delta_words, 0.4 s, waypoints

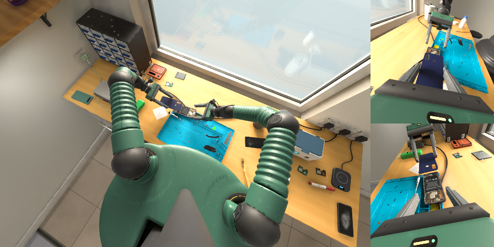R 60 865 417, -75 59 28, 35 -1 94, 82. L -110 844 481, 78 55 -29, -34 0 -94, 72. Camera 919, 0 93 36, 100 0 0

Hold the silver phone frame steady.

R down 2 away 1 tipnear 1 L right 9 down 2 near 3 close 8
